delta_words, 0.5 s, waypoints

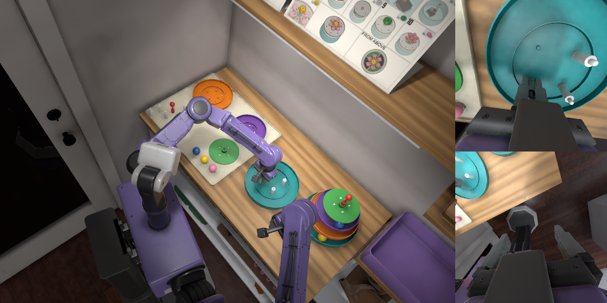R 252 1000 314, 0 100 0, 43 0 -90, 94. L 266 1325 692, 0 100 0, 65 0 -76, 15. Base. Camera 1367, 7 84 53, 100 -8 0

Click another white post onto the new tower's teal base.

R right 3 down 1 away 2 tipaway 0 L right 0 open 15 B500500500
